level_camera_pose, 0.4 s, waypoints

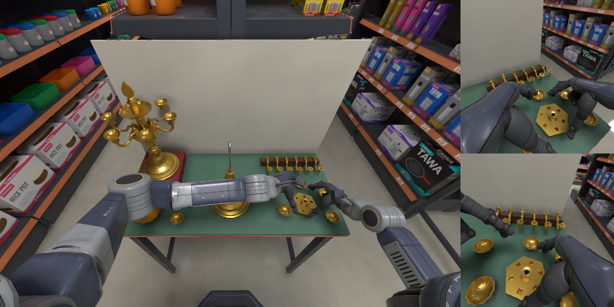R 302 616 338, -46 87 15, 30 -1 95, 96, tips 15 -13 123, 24 106 124, 6 106 125, -10 40 66, -22 39 59. L 224 562 329, 58 80 -16, -25 -1 -97, 96, tips 15 12 123, 24 -106 124, 6 -106 125, -9 -40 66, -21 -39 60. Base. Head 0 47. Camera 673, 0 73 68, 100 0 0
R575654334454587515530499595096t500500500i500500500m500500500r500500500l500500500 L556640332558580484475499403096t500500500i500500500m500500500r500500500l500500500 B500500500 E500500

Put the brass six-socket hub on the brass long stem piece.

R575654334454587515530500595096i500500501 L562653335560579487479500402096m500501500
